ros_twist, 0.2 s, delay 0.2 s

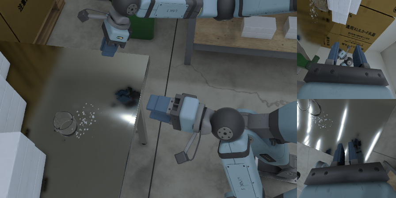R 732 -162 889, 39 32 -86, 45 -88 -12, 14. L 542 60 967, 98 -16 -9, 10 6 99, 40. Camera 475 363 1550, 13 -48 -87, -98 -17 -5

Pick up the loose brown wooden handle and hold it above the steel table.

right_twist: {linear: {x: -0.011, y: -0.239, z: -0.033}, angular: {x: -0.11, y: -0.05, z: -0.31}}
right_gripper: {position: 0.022}
left_twist: {linear: {x: 0.000, y: 0.000, z: 0.000}, angular: {x: 0.00, y: 0.00, z: 0.00}}
left_gripper: {position: 0.040}
